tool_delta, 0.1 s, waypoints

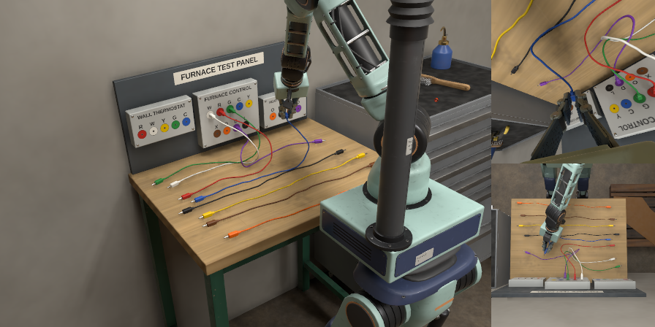R 95 623 1461, -5 82 57, -100 0 -9, 11. Base. Camera 785, -3 48 88, 100 6 0

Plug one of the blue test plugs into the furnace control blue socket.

R487552510484500478489 B500500500
